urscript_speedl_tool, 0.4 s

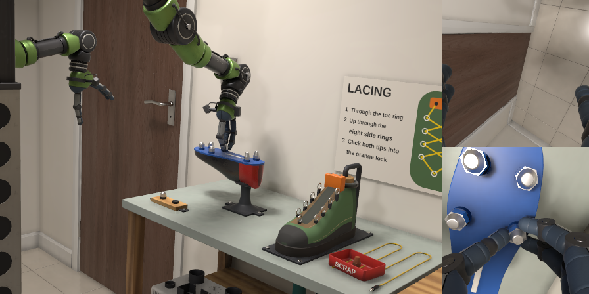R 35 328 1717, 2 100 4, 39 -4 92, 8, tips 0 -13 145, 12 12 146, -12 12 146. L -424 250 1856, 33 85 42, -53 53 -66, 126, tips 0 75 145, 12 -74 147, -12 -74 147. Base. Camera 1287, 1 19 98, 100 -6 0

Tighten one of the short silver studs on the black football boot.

speedl(in_tool([0.002, 0.001, 0.000, 0.04, -0.07, 2.07]), a=5) # right
rq_move(255) # right
set_thumb([0.000, -0.008, 0.003]) # right
set_index([0.000, 0.005, 0.000]) # right
set_middle([0.000, 0.006, 0.002]) # right
speedl(in_tool([0.000, 0.000, 0.000, 0.00, 0.00, 0.00]), a=5) # left
rq_move(0) # left
set_thumb([0.000, 0.000, 0.000]) # left
set_index([0.000, 0.000, 0.000]) # left
set_middle([0.000, 0.000, 0.000]) # left
set_base([0.000, 0.000, 0.000])
